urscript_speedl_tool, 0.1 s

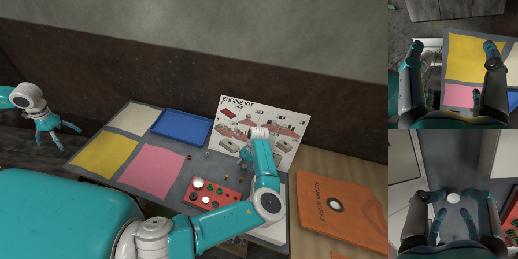R 274 737 474, 0 100 0, -92 0 -40, 42, tips 0 -27 123, 28 0 123, 0 28 123, -28 0 123. L -552 580 490, 0 100 0, -54 0 84, 126, tips 0 73 123, 73 0 123, 0 -73 123, -73 0 123. Base. Camera 782, 2 72 69, 100 -3 0

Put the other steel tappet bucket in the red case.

speedl(in_tool([-0.002, 0.001, 0.045, 0.00, 0.00, 0.00]), a=5) # right
rq_move(171) # right
set_thumb([0.000, 0.000, 0.000]) # right
set_index([0.000, 0.000, 0.000]) # right
set_middle([0.000, 0.000, 0.000]) # right
set_ring([0.000, 0.000, 0.000]) # right
speedl(in_tool([0.000, 0.000, 0.000, 0.00, 0.00, 0.00]), a=5) # left
rq_move(0) # left
set_thumb([0.000, 0.000, 0.000]) # left
set_index([0.000, 0.000, 0.000]) # left
set_middle([0.000, 0.000, 0.000]) # left
set_ring([0.000, 0.000, 0.000]) # left
set_base([0.000, 0.000, 0.00])
